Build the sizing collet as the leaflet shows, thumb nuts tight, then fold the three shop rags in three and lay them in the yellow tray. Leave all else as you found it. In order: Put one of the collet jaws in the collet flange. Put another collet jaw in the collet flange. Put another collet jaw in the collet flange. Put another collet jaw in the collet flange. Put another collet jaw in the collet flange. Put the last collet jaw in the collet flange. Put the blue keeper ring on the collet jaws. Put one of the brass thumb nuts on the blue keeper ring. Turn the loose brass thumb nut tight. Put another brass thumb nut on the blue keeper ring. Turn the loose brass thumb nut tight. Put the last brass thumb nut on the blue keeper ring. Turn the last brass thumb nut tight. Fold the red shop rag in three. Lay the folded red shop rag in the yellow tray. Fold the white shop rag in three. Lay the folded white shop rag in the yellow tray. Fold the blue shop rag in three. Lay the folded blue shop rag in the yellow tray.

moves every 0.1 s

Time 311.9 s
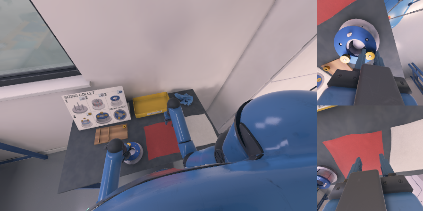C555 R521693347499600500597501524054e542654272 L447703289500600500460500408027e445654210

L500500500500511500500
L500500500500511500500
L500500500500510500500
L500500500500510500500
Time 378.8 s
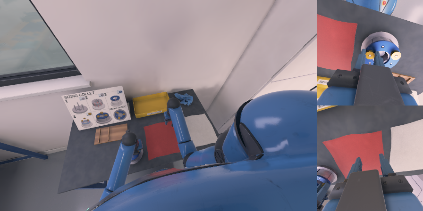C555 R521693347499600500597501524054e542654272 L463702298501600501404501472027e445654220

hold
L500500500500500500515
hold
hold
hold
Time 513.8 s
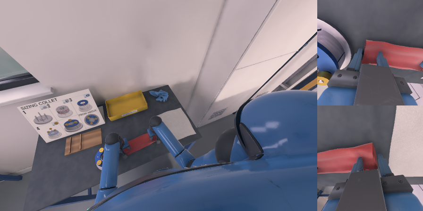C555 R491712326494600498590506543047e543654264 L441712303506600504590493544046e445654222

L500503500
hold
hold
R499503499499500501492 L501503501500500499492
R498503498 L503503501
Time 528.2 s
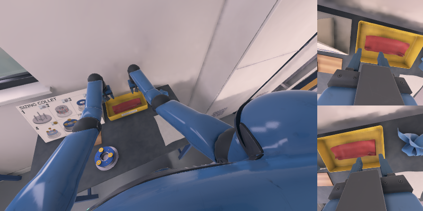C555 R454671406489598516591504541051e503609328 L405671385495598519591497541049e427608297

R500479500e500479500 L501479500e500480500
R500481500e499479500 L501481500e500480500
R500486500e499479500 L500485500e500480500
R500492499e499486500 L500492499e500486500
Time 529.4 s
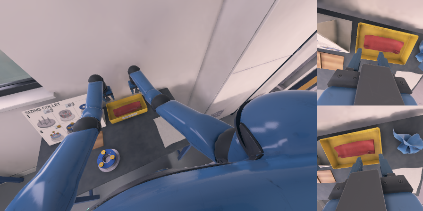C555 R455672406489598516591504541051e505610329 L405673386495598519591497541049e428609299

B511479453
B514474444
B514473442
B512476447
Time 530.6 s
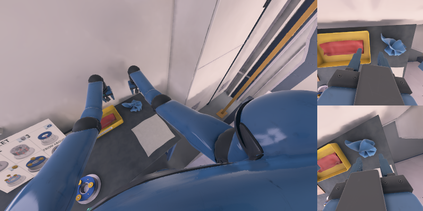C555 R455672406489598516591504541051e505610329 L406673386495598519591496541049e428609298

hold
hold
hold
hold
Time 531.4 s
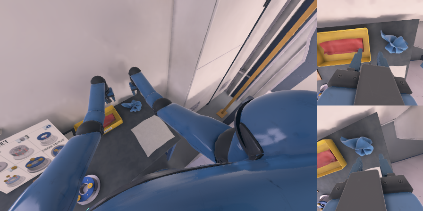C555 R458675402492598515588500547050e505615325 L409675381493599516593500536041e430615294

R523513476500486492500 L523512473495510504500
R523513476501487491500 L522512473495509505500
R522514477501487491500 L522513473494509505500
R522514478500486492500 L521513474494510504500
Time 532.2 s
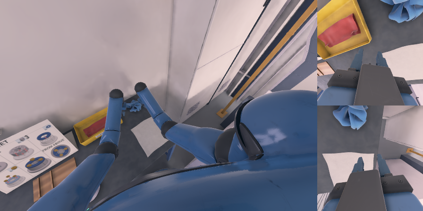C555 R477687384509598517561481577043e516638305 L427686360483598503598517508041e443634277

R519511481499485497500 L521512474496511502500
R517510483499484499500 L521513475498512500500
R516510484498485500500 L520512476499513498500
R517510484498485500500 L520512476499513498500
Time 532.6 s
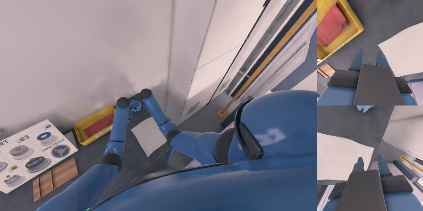C555 R486692375508598517537481591043e523645297 L438692347482598503597519487041e446642266

R517510483498484500500 L521512477499513498500
R517510483498484500500 L521512476499514498500
R517510484498485500500 L520512476499514498500
R517510483498485500500 L520513476499513498500
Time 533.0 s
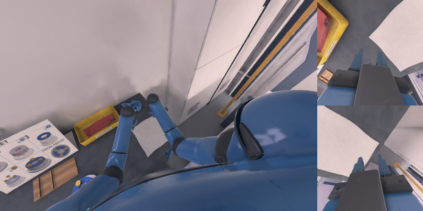C555 R494697367503599516514484598043e530649288 L447697337485599505593516466041e448648255

R517510483498484500500 L521512476499513498500
R517511483498484500500 L521512476499513498500
R517511483498484500500 L520512476499513498500
R517510484498484500500 L520512475499513497500
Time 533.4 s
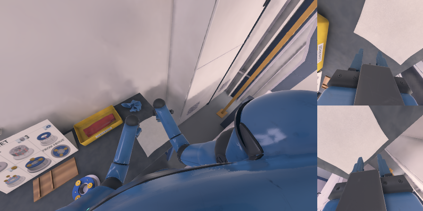C555 R501702360500599513489487599043e536652280 L456703326489599506584513448041e449651244

R517509484498485500500 L521511474499513497500
R518510482498485500500 L522510474499512498500
R520510478498484500500 L522509473498510498500
R523511473497484499500 L522509472498509498500
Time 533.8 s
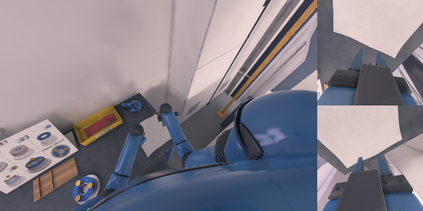C555 R510706351497599510465490593043e541654271 L466708314494600506574509433041e449653234

R525511470497485498500 L522509472498509498500
R527511468497485498500 L522509472498510498500
R526512469497486498500 L521511473498509498500
R524514471497488498500 L519513476498507498500
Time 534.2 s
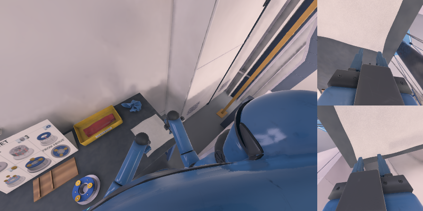C555 R520711339497600505447494584043e545654258 L475711303496600504564505424041e447654226

R516513480498493499500 L513512483
R508511490 L507509491
R503507496 L503505497
hold
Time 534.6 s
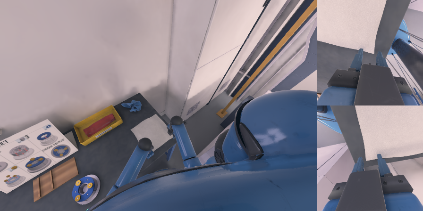C555 R526716332498600503439497579043e547654253 L480716297498600503561504421041e446654223

L500500500
hold
hold
hold
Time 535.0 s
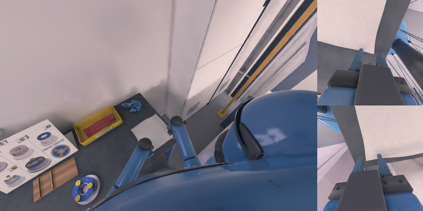C555 R526716331498600503440497580043e547654253 L480716297498600503561503421041e446654223

R501499501
L501499501
hold
hold
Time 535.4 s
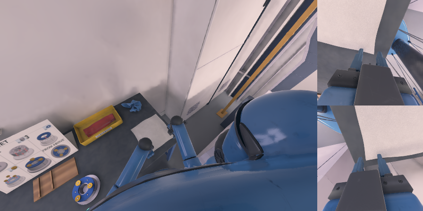C555 R526716332498600503440497580043e547654253 L480716297498600503561503421041e446654223

hold
R500501500 L500501500
R500503500500499500500 L500503500
R501505500 L500505500
R501508500 L500507501500501500500
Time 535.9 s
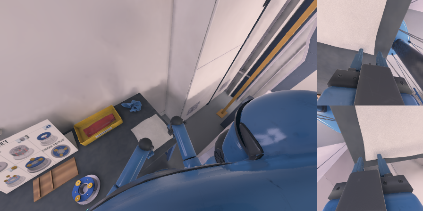C555 R526717332498600502439497579043e547654253 L480717297498600503561503421041e446654224

R501509500 L499509501
R501508501 L499509501
R501506501 L500506500
R500503500 L500503500
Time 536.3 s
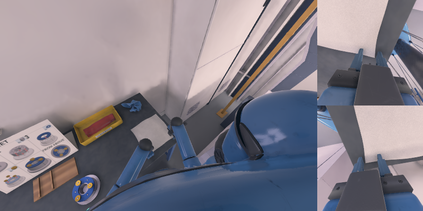C555 R527721332498600503439497579043e546654253 L480721297498600503560503420041e447654224

hold
L500500500
hold
R500500500
hold
R500501500 L500501500
R500503500 L500503500
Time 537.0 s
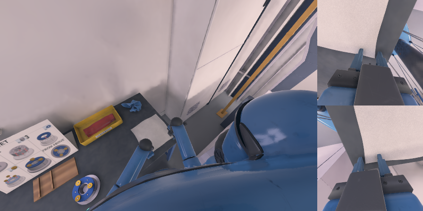C555 R527722332498600502439497579043e547654253 L480722297498600503560503420041e447654224

R500503500 L500504500
R500503500 L500504500
hold
hold
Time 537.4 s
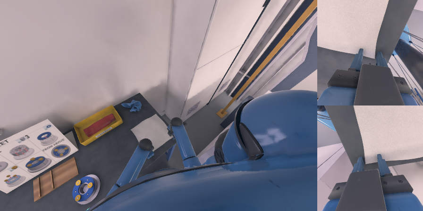C555 R527722333498600503439497579043e546654254 L480722298498600503560503420041e447654225

hold
L500504500500500500500
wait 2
R500504501500500500492 L500504501500500500492
R499503502 L499503502
R498503503 L498503503
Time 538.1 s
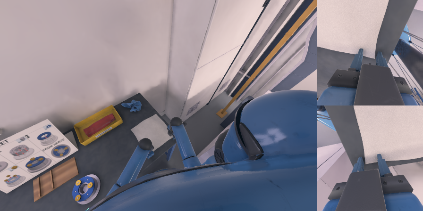C555 R526722333499600502439497579043e546654255 L480722299498600503560503420035e447654226

R497503504 L497503504
R497503504500500500492 L497503504500500500492
R497503504 L497504504
R498503503500500500492 L497504503500500500492
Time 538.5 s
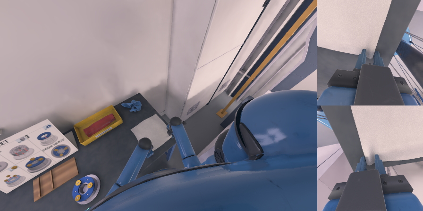C555 R525722334498600503439496579022e546654256 L479722300498600503561504421020e447654226

R497503504 L497503504
R498504503499500500492 L498503502499500500492
R497504504 L497503503
R498504503500500500495 L497503503499500500496
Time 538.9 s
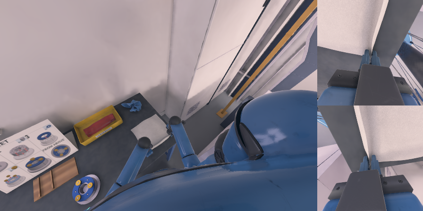C555 R525722335498600503439497579012e546654257 L478722301498600503561504421010e447654226

R497504504500500500500 L497504503
R499504502499500500497 L498504502499500500497
L498503502
hold
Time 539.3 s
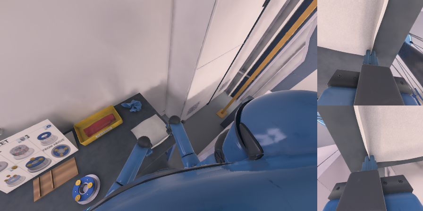C555 R524722336498600503439497579003e545654258 L478722302498600502561503421002e447654228

R499503501
L498504501
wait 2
R499501502499500499500 L498502502499500500500
R498498502498500499500 L498499502498500499500
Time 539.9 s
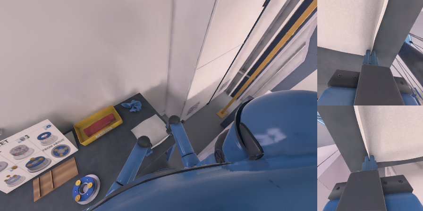C555 R524722336499600502439497579003e545654258 L477722302499600502561502420002e447654228

R498492503497500498500 L497493503497500498500
R497487504495500496500 L497487504496500497500
R496486505495500496500 L496485505495500496500
R495487506495500496500 L495487506494500496500
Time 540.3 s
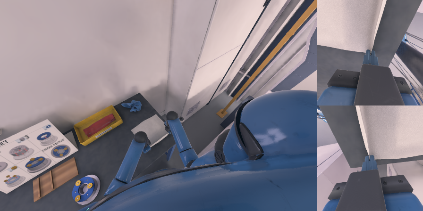C555 R523717337503600496439505579003e544654263 L476717303503600496560495420002e448654229

R494489508495500496500 L494489507494500496500
R493490509495500496500 L493490509495500497500
R493492510495500496500 L492492511495500497500
R492494511495500497500 L492494512495500497500
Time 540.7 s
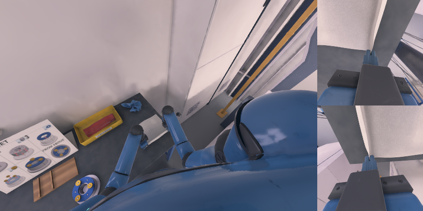C555 R519712342510599488440516578003e541654272 L473712307510599487560484421002e449653236

R491495512495500497500 L491496511496500497500
R491497512495500496500 L492497511496500496500
R491499511495500496500 L492498512495500496500
R491500511495500497500 L491500511495500497500
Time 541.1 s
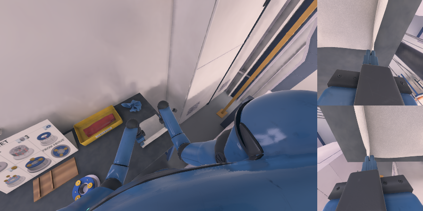C555 R515711347515597480441525577003e536651283 L469711313515597480559475423002e449651244

R492502511496500497500 L491503511495500497500
R492504511496500496500 L492505511495500496500
R492507510495500496500 L493506510495500496500
R493509509494500496500 L493508509495500496500
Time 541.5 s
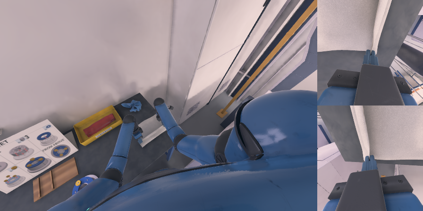C555 R512714352521594473443534574003e531648293 L465714317521594472557465425002e448648253

R495511508494500496500 L494511507495500496500
R496511506495500496500 L496512506495500496500
R498509503496500496500 L498509503496500497500
R499505501 L499505501497500498500
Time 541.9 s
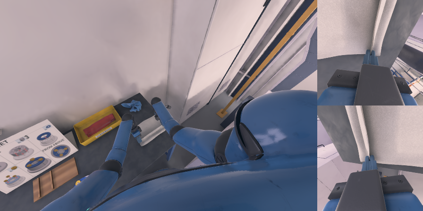C555 R510719354526590466445543572003e526642303 L464718319526590466555457428002e447644261

R500502500499500499500 L500502500
R500500499
L500500499
hold
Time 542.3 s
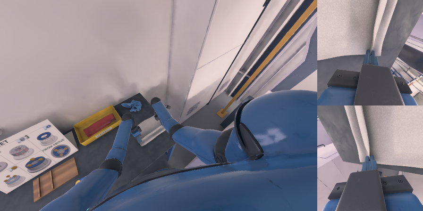C555 R510719354527590465445544571003e525641305 L464719320526590465555457428002e446644263

hold
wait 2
R501500500
hold
R500500500
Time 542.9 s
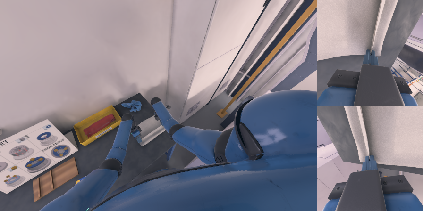C555 R510719354527590465445544571003e525641305 L464719319526590465555457428002e446644263

hold
hold
R500500500500500500535 L500500500500500500535
hold
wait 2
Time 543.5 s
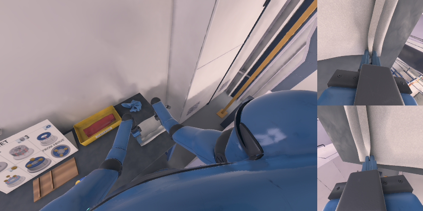C555 R510719354527590465445544571008e525641305 L464719319526590465555457428018e446644263

hold
hold
hold
hold
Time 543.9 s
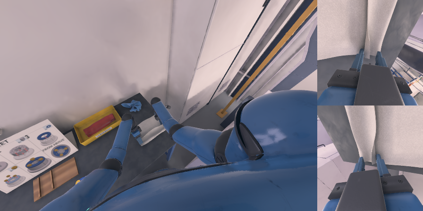C555 R510719354527590465445544571037e525641305 L464719320526590466555457428037e446644264

hold
R500501500 L500500499
R501500499 L501499498
R502498497 L503498497
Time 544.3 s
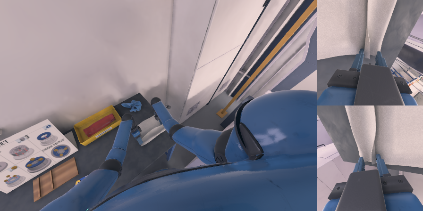C555 R510719354527590465445544571038e525642305 L464718319526590465555457428037e446644262

R503497495 L504497496
R504496495 L504496495
R504496495 L503495495
R503497496 L503497496
